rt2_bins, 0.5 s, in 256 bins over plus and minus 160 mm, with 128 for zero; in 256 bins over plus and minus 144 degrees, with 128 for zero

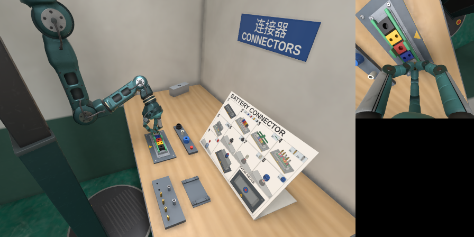R 323 -121 871, -2 3 -100, -11 99 3, 3, tips 0 -9 151, 9 5 152, -9 5 152. Base. Camera -83 -735 1432, 56 60 -56, 72 -69 -2

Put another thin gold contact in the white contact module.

0 128 128 122 128 128 128 255 128 128 128 128 128 128 128 128 128 128 128 128
